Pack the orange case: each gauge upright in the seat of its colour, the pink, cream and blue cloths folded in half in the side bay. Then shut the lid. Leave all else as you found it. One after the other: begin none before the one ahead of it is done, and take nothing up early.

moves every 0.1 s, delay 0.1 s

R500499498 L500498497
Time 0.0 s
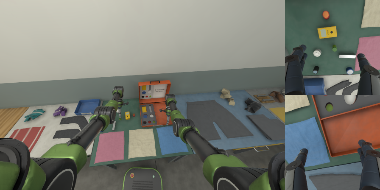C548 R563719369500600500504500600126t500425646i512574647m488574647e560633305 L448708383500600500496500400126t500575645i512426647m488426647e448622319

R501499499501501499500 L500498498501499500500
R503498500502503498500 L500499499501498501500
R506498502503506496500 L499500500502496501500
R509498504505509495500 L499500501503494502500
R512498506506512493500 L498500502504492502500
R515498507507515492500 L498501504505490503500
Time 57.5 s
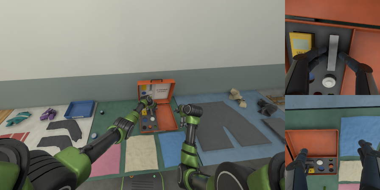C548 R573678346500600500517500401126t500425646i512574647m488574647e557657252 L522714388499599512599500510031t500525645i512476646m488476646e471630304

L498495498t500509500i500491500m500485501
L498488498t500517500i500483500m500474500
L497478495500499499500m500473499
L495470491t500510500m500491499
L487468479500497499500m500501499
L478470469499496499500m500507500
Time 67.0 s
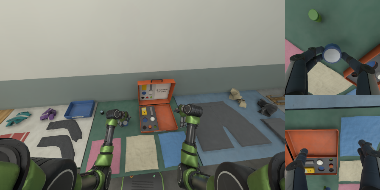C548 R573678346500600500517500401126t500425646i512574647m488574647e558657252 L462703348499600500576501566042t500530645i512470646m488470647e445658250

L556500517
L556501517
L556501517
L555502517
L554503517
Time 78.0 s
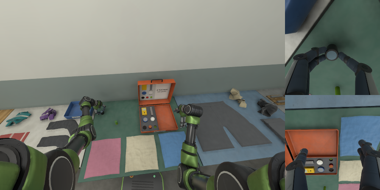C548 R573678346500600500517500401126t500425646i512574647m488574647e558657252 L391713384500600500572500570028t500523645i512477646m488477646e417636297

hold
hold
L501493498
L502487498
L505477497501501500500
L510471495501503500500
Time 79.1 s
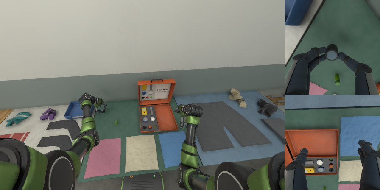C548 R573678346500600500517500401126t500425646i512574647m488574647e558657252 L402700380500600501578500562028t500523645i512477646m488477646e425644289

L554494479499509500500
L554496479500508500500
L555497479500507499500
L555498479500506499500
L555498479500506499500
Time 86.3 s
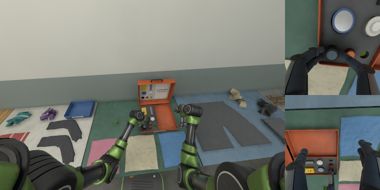C548 R573678346500600500517500401126t500425646i512574647m488574647e558657252 L504712343500600500599500514041t500530645i512471646m488471646e452656261

L498487499
L495479499
L490475500
L478474503500498500500
L466477505500497501500
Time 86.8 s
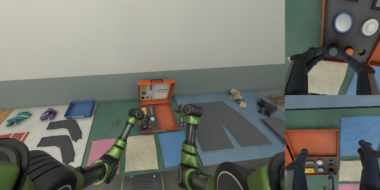C548 R573678346500600500517500401126t500425646i512574647m488574647e558657252 L501705343500600500599500514041t500530645i512471646m488471646e451656261

L455481507500496501500
L450485508500495501500
L448488509500495500500
L447490509500495500500
L447492509500495500500
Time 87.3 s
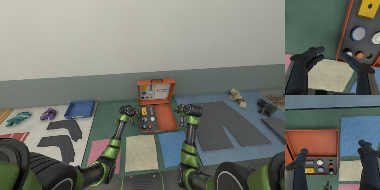C548 R573678346500600500517500401126t500425646i512574647m488574647e558657252 L483699347500600500598500520041t500530645i512471646m488471646e448657259

L447493509500495501500
L446495509500495501500
L446496509500496501500
L446499508500496500500
L447501508500496500500
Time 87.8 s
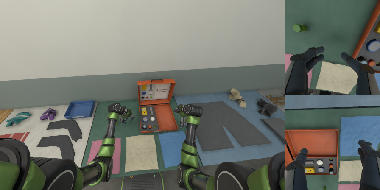C548 R573678346500600500517500401126t500425646i512574647m488574647e558657252 L462697350500600500597500526041t500530645i512471646m488471646e444657261

L447504508
L447505507500497501500
L451507507500497501500
L457509506
L466512505
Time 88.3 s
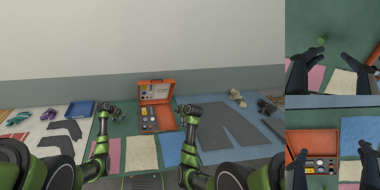C548 R573678346500600500517500401126t500425646i512574647m488574647e558657252 L442699353500600500595500530041t500530645i512471646m488471646e441656264

L474515503
L482515501
L489513501
L494508500
hold
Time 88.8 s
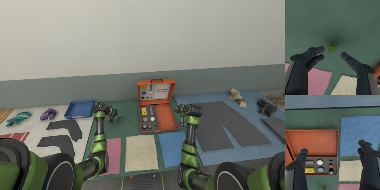C548 R573678346500600500517500401126t500425646i512574647m488574647e558657252 L435705354500600500595500531041t500530645i512471646m488471646e439655266

hold
hold
L500503499
L500506499
L500511499
L500514500
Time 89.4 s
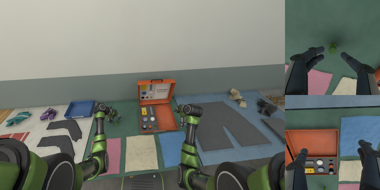C548 R573678346500600500517500401126t500425646i512574647m488574647e558657252 L434707355500600500595500531041t500530645i512471646m488471646e439655266

L500515500
L501513500
L501510499501500500500
L501507499
L500505499
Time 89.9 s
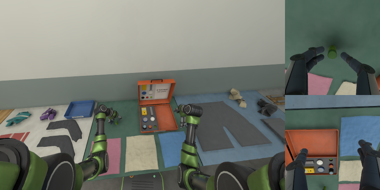C548 R573678346500600500517500401126t500425646i512574647m488574647e558657252 L434712355500600500595500531041t500530645i512471646m488471646e439655266

hold
hold
hold
L500499499
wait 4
L501499499
hold
hold
Lt500493500i500507500m500508500
Lt500489500i500511500m500511500
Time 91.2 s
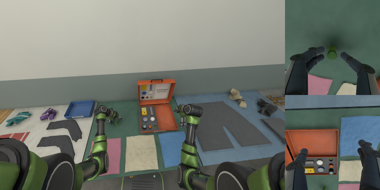C548 R573678346500600500517500401126t500425646i512574647m488574647e558657252 L435713355500600500595500531041t500530645i512471646m488471646e439655265

Lt500489500i500511500m500512500
Lt500489500i500511500m500511500
Lt500499500i500501500m500501500
Lt500497499i500502499m500503499
Lt500494497i500504498m500505497
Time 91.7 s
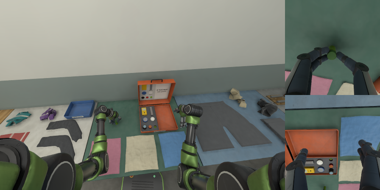C548 R573678346500600500517500401126t500425646i512574647m488574647e558657252 L435712355500600500595500531018t500518645i512483646m488483647e439656265

Lt500493497m500506498
Lt500493498i500505499m500506498
hold
hold
L500494499
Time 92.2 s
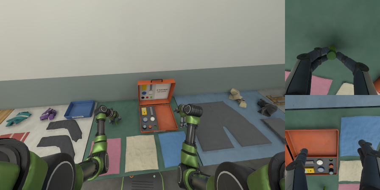C548 R573678346500600500517500401126t500425646i512574647m488574647e558657252 L435713355500600500595500531016t500516644i512484646m488483646e439655265

L501489499i500505498m500507498
L504480498
L508474498
L516469497
L526468496
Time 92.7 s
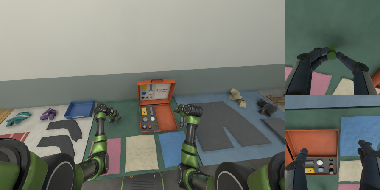C548 R573678346500600500517500401126t500425646i512574647m488574647e558657252 L437705354500600501595500531015t500517645i512484646m488484646e440656265

L536473495
L543481494
L547488494500501499500
L549493494
L550495494
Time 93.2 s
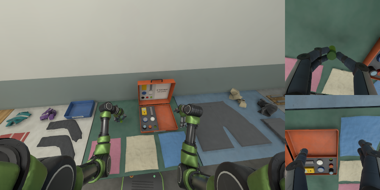C548 R573678346500600500517500401126t500425646i512574647m488574647e558657252 L453698353500600501595500530015t500517645i512484646m488484646e443656262

L550497494
L550497493
L550498494
L550498493
L550498494
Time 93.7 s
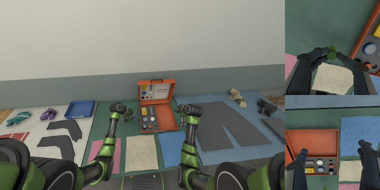C548 R573678346500600500517500401126t500425646i512574647m488574647e558657252 L470697351500600500595500530015t500517645i512484646m488484646e446657261

L550499494500501500500
L549499494
L550500493
L550500493
L550501493
